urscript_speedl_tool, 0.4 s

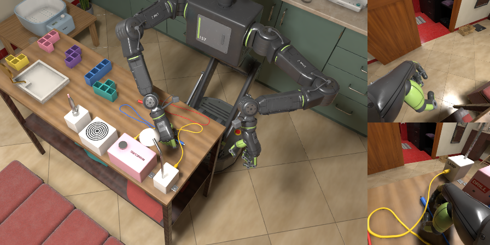R 7 1271 762, 46 89 4, 10 -1 -99, 17, tips 17 25 107, 17 69 108, 6 44 74, -10 40 66, -21 39 60. L 239 1126 586, -43 87 -24, -72 -17 67, 21, tips 17 -22 106, 17 -72 107, 7 -43 75, -10 -40 66, -22 -39 59. Base. Camera 1277, 2 83 56, 100 -3 0

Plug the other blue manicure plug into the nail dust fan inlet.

speedl(in_tool([0.014, 0.017, 0.020, -0.30, 0.00, 0.60]), a=5) # right
rq_move(209) # right
set_thumb([0.000, 0.000, 0.000]) # right
set_index([0.000, 0.000, 0.000]) # right
set_middle([0.000, 0.000, 0.000]) # right
set_ring([0.000, 0.000, 0.000]) # right
set_little([0.000, 0.000, 0.000]) # right
speedl(in_tool([0.000, 0.001, 0.000, 0.00, 0.00, 0.00]), a=5) # left
rq_move(200) # left
set_thumb([0.000, 0.000, 0.000]) # left
set_index([0.000, 0.000, 0.000]) # left
set_middle([0.000, 0.000, 0.000]) # left
set_ring([0.000, 0.000, 0.000]) # left
set_little([0.000, 0.000, 0.000]) # left
set_base([0.000, 0.000, 0.000])
